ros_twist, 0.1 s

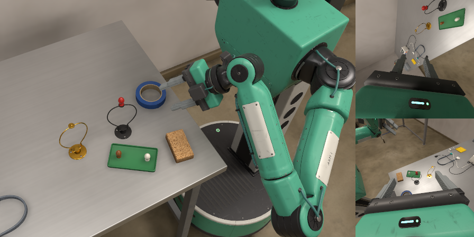R 381 -334 454, 48 73 -49, 86 -49 12, 110. L 495 57 424, 56 -54 -63, -12 70 -71, 50. Camera 924 550 1272, -39 -42 -82, -79 60 7

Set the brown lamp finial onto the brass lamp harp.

right_twist: {linear: {x: 0.000, y: -0.003, z: -0.001}, angular: {x: 0.00, y: 0.00, z: 0.00}}
right_gripper: {position: 0.110}
left_twist: {linear: {x: 0.022, y: -0.101, z: -0.136}, angular: {x: -0.24, y: 0.34, z: 0.60}}
left_gripper: {position: 0.050}
